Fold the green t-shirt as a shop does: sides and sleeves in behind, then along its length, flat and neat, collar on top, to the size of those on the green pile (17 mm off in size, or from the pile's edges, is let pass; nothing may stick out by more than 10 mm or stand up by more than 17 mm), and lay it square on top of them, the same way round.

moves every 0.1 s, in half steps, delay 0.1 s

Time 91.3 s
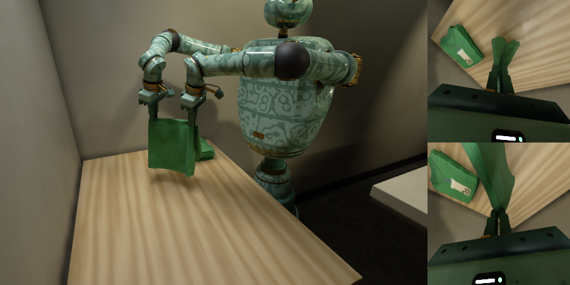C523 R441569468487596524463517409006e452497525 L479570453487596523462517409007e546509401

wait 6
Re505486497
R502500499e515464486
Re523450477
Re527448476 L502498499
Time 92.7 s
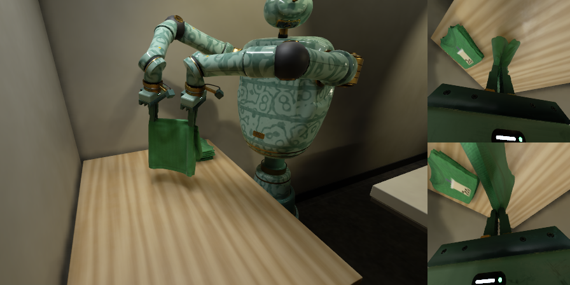C523 R441569468487596524463517409006e459483519 L479570453487596523462517409007e546509401

hold
hold
hold
B499501497
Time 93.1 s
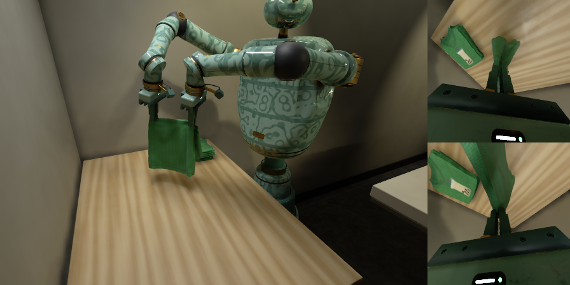C523 R441569468487596524463517409006e461481518 L479570453487596523462517409007e546509401

B495503489
B489505477
B484508464
B479511453
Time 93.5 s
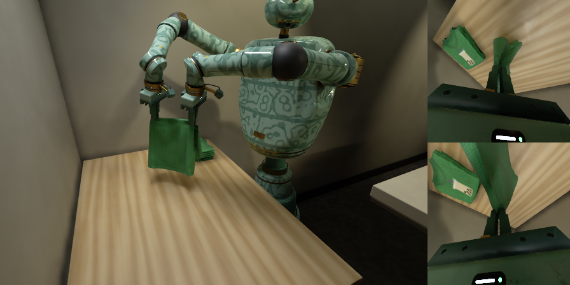C523 R442569472488596524460518410006e464481522 L479570457488596524459517410007e545509402

B475513444
B471516435
B468518428
B466519422
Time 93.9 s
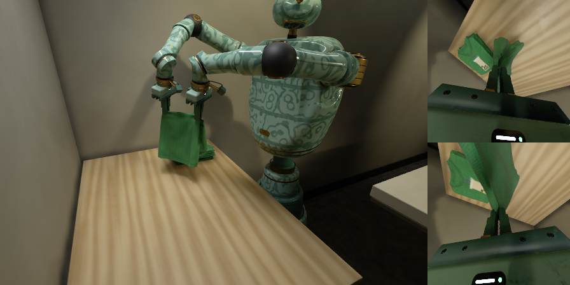C523 R450569496492596526446517417006e479481541 L484570475492596526446517418007e541509411

B465520419
B464521418
R502498499 B464520419
B465519421
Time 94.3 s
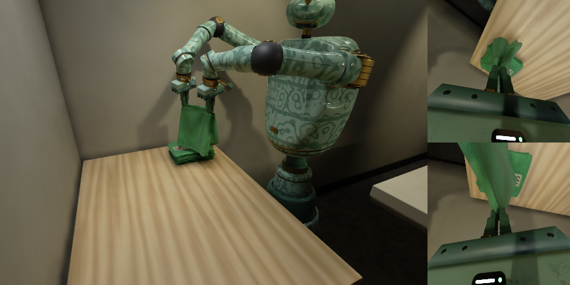C523 R468569528498596527429517432006e507481565 L497570499498596527429517432007e537509424

B467519425
B470517432
B474514440
B478512450
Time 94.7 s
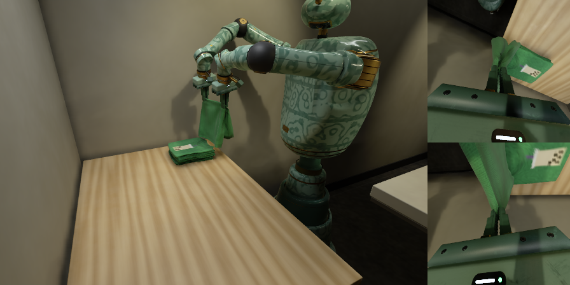C523 R495569555504596527415517450006e544481583 L516570521504596526415517451007e536509439

B482510460
B487507471
B492503484
hold
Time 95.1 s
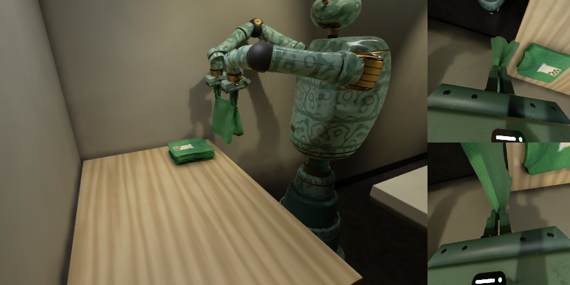C523 R507568564507596526410517459006e556481587 L525570528506596526410517460007e537509444

hold
hold
hold
hold
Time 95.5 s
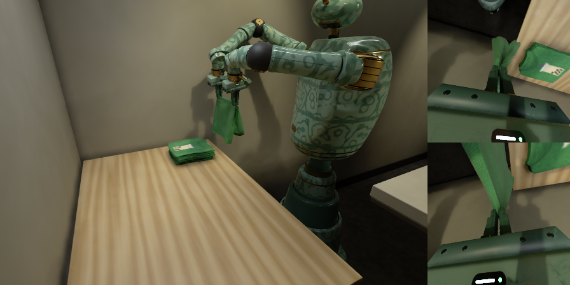C523 R508569565507596526410517460006e558481587 L526570529507596526410517461007e537509444

hold
hold
hold
hold
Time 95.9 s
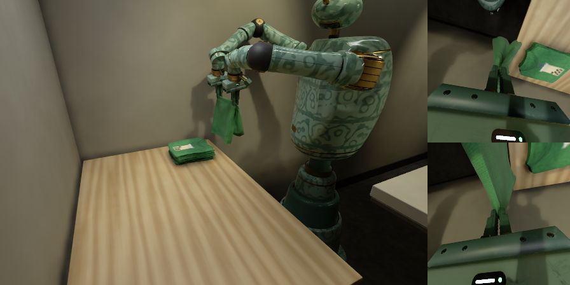C523 R508569565507596526410517460006e557481587 L526570529507596526410517460007e537509444

hold
hold
hold
hold
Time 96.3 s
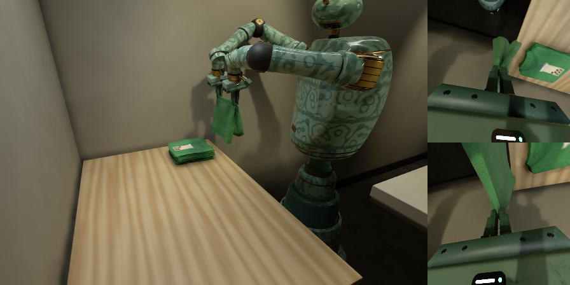C523 R508569565507596526410517460006e557481587 L526570529507596526410517460007e537509444

hold
hold
hold
hold
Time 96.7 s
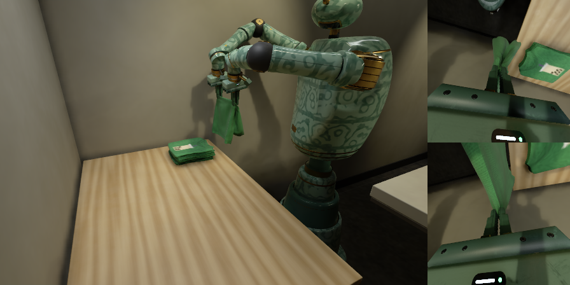C523 R508569565507596526410517460006e557481587 L526570529507596526410517460007e537509444

hold
hold
hold
hold
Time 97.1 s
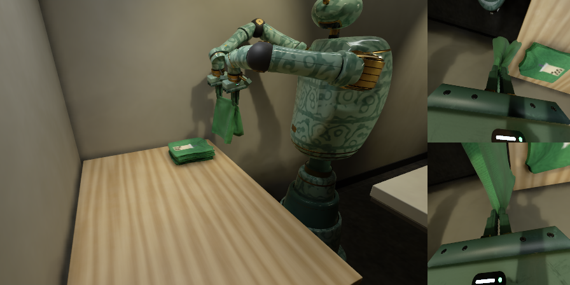C523 R508569565507596526410517460006e557481587 L526570529507596526410517460007e537509444

R507504502501500498500 L507502502501500496500
R512510505502500493500e495512505 L514506505502498493500
R516514506504500491500e494518508 L518510506504498491500
R519514508504500491500e494518508 L518514506504500491500
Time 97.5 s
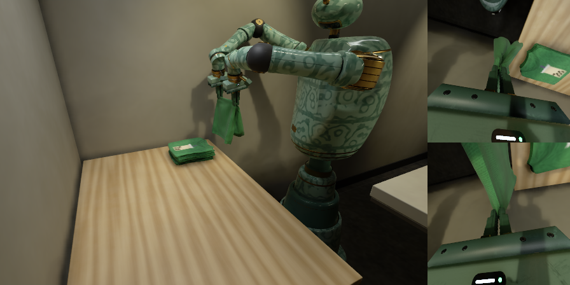C523 R510570566510596527411520460006e557483588 L527571529510596527411520460007e537511444

R519516508504500491500e493516506 L518516506504500491500
R519518508504500491500e493516504 L520518507504500491500
R519520508504500491500e493518504 L520520507504500491500
R519522508506500490500e493520504 L519522508506500490500
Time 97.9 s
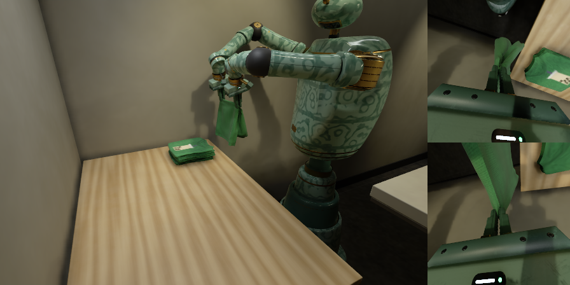C523 R513573567515594529412527461006e556486589 L530574531515594529412527460007e537514444

R516524506504500493500e491522504 L516522506504500493500
R513524503502500493500e490522503 L513524503502500493500
R511526501503500495500e491526504 L511524501503500495500
R507526502e491528506 L506526500
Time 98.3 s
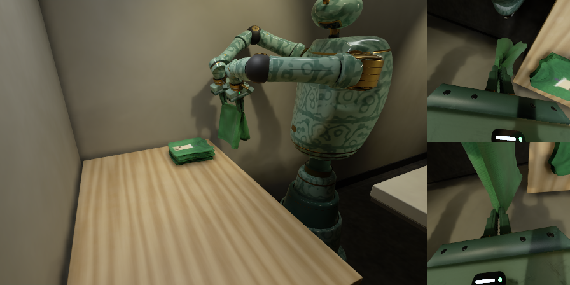C523 R516578568521592532414533461006e554490590 L534579532521593532414533461007e537518444

R502528501e494526508 L502528499
R502528501e494526508 L501528502
R502528499e493526506 L502528501
R500526500500500500500e493528504 L502526499
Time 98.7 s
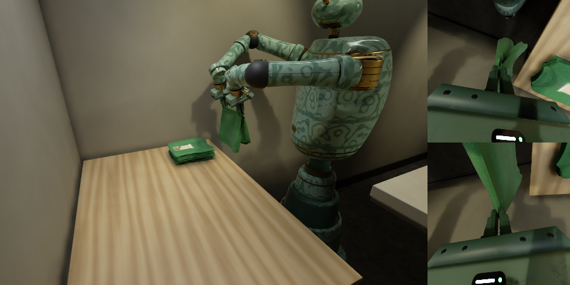C523 R517584569522592533414534462006e552496591 L534585532522592533414534461007e537523444

R500528500e496528507 L501528498
R500526500e496528507 L499526498
R502526499e495526505 L500524500
R504526501e495526505 L502526501
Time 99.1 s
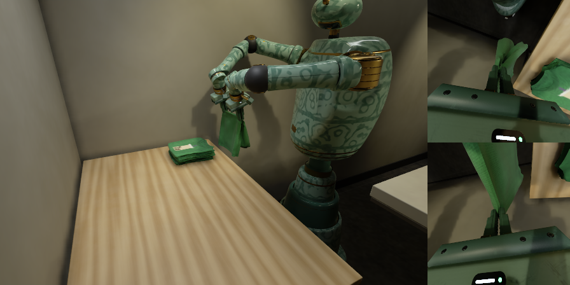C523 R516590569522592533414534461006e551502592 L534591532522592533414534461007e537526445

R500524500e497526503 L502524499
R500522500e497526505 L502522499
R500518500e499520504 L500518500
R504520499e500524506 L502520499
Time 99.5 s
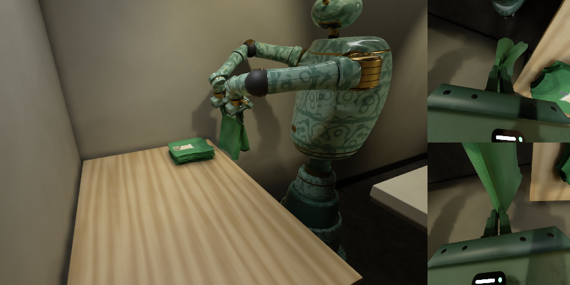C523 R517596569522592533414534462006e550508593 L534596532522592533414534461007e537530445

R500516500e498514501 L500516500
R500516500e498512499 L502516499
R500512500 L502512499
R502510499 L501508498
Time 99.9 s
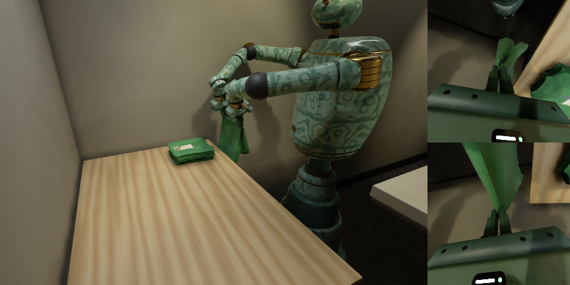C523 R517599569522592533414534461006e550511593 L534600532522592533414534461007e538532446

L500506500
L500502500
hold
hold
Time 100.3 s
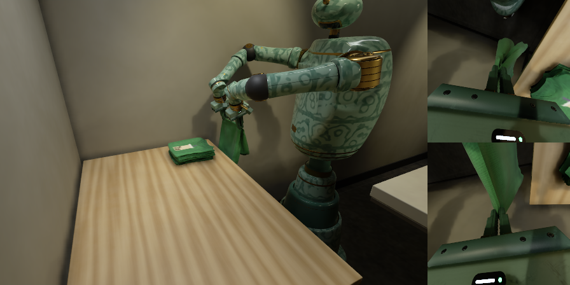C523 R517600569522592533414534461006e550512593 L534601532522592533414534461007e538533446

hold
hold
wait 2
Re498488492
R502500499e492474477
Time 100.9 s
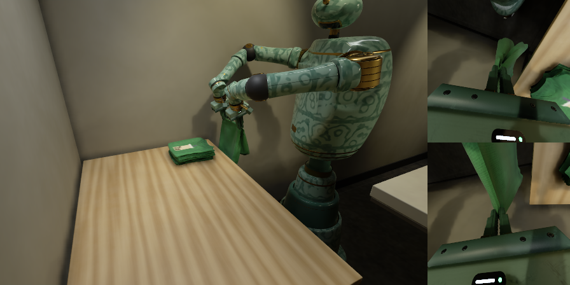C523 R517600569522592533414534461006e550512593 L534601532522592533414534461007e538533446

Re490464468
Re491458465
Re492462463 Le499502498
hold
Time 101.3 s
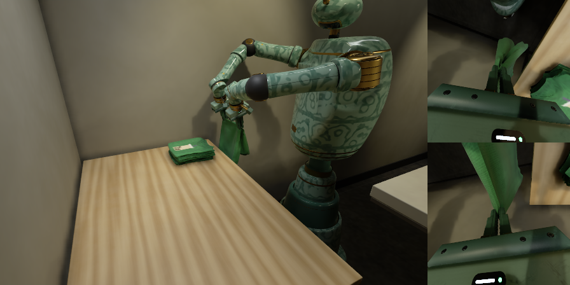C523 R517601569522592533414534461006e548505588 L534601532522592533414534461007e538533446

R500498500500500500490
hold
hold
hold
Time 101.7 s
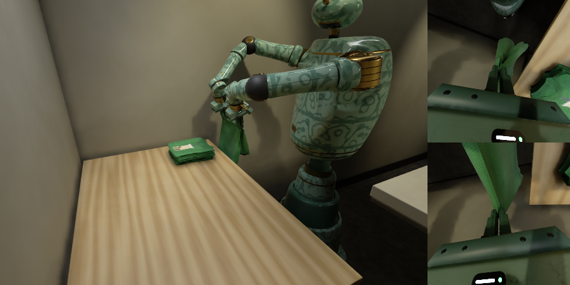C523 R517601569522592533414534461005e548502585 L534601532522592533414534461007e538533446

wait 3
B501501500
B504502500
B507503500
B510505500
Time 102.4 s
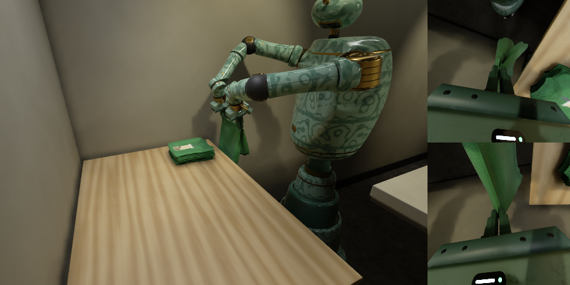C523 R516601568522592533414534461005e547502585 L534601532521592533414534461007e537533445

B512506500
B515507500
B517508501
B520510501
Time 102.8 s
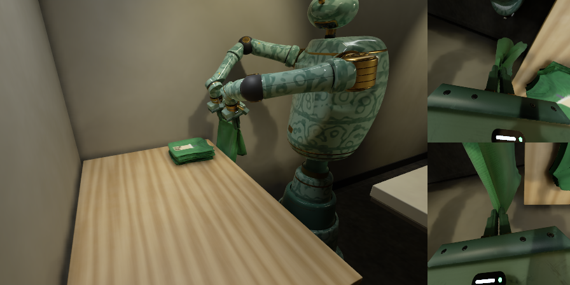C523 R511601566522592533414534461005e542502583 L529601530522592533414534461007e532533443

B522511500
L499498498 B523511500
B524511501
B526512501
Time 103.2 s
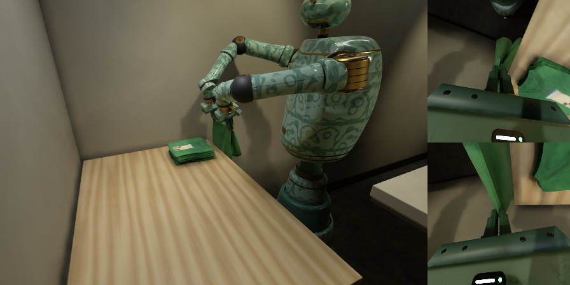C523 R502601562522592533414534461005e533502579 L520601525522592533414534461007e523533439

B526513500
B527513500
B527513501
B527513501
